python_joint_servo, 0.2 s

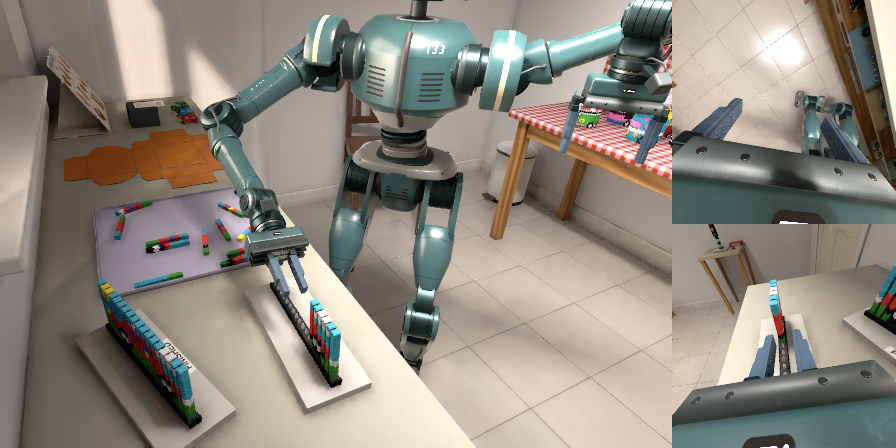R joints 52 40 -76 88 -137 9 15, 600 -81 113, 67 65 -36, 71 -70 8, 24. L joints -1 116 14 112 119 -91 26, 348 391 361, 0 0 -100, 0 -100 0, 110. Torso joints 389. Base. Camera 1187 164 628, -82 -24 -51, -31 95 4
right.servo_j([0.902, 0.705, -1.329, 1.528, -2.399, 0.149, 0.262])
right.gripper.move(0.024)
left.servo_j([-0.011, 2.019, 0.241, 1.958, 2.071, -1.596, 0.453])
left.gripper.move(0.110)
torso.move(0.389)
base.move(0.000, 0.000, 0.000)

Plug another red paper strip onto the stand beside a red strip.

right.servo_j([0.976, 0.870, -1.405, 1.711, -2.444, 0.284, 0.200])
right.gripper.move(0.018)
